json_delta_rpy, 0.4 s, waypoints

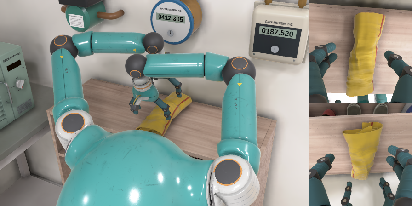R 368 147 91, 37 2 -93, -3 100 1, 104, tips 0 -61 146, 12 60 146, -12 60 146. L 504 164 102, 32 -1 -95, 2 -100 1, 95, tips 0 57 146, 12 -55 147, -12 -56 147. Base. Camera -571 -391 789, 74 42 -52, 47 -88 -3

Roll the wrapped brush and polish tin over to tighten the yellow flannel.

{"right": {"position": {"x": -9.9, "y": -5.2, "z": 8.7}, "rotation": {"roll": -0.2, "pitch": -2.3, "yaw": 0.0}, "thumb": {"thumb_x": 0.0, "thumb_y": 0.1, "thumb_z": 0.1}, "index": {"index_x": 0.0, "index_y": 0.8, "index_z": -0.3}, "middle": {"middle_x": 0.0, "middle_y": 0.6, "middle_z": -0.2}}, "left": {"position": {"x": -9.3, "y": 1.5, "z": 8.5}, "rotation": {"roll": -0.1, "pitch": -0.7, "yaw": 0.0}, "grip": 0.76, "thumb": {"thumb_x": 0.0, "thumb_y": 0.0, "thumb_z": -0.2}, "index": {"index_x": 0.0, "index_y": -0.4, "index_z": -0.1}, "middle": {"middle_x": 0.0, "middle_y": -0.7, "middle_z": -0.1}}, "base": {"forward": -0.1, "left": 0.1, "turn_left": 0.0}}
